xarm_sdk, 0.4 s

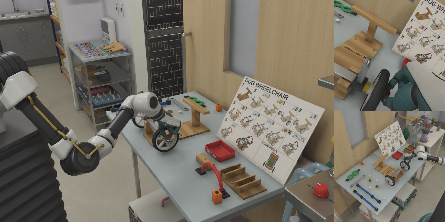R 491 -405 92, 9 16 -98, 86 -51 -1, 1, tips 15 34 124, 16 56 126, 6 45 63, -10 42 56, -22 42 51. Base. Camera -450 -1059 734, 75 52 -42, 55 -83 -5
arm.set_servo_cartesian([490.9, -404.7, 92.5, -179.6, -10.4, 59.4])
arm.set_gripper_position(12)
arm.move_thumb(15.1, 34.3, 124.1)
arm.move_index(16.0, 55.9, 125.5)
arm.move_middle(6.3, 45.3, 62.6)
arm.move_ring(-9.9, 42.0, 55.8)
arm.move_little(-21.7, 41.6, 50.8)
base.move(0.0, 0.0, 0.0)

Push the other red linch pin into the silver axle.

arm.set_servo_cartesian([490.3, -405.4, 87.8, -179.6, -10.4, 59.4])
arm.set_gripper_position(0)
arm.move_thumb(16.9, 48.1, 119.6)
arm.move_index(18.4, 42.2, 120.5)
arm.move_middle(6.3, 45.2, 62.4)
arm.move_ring(-10.0, 42.2, 55.7)
arm.move_little(-21.3, 41.6, 50.6)
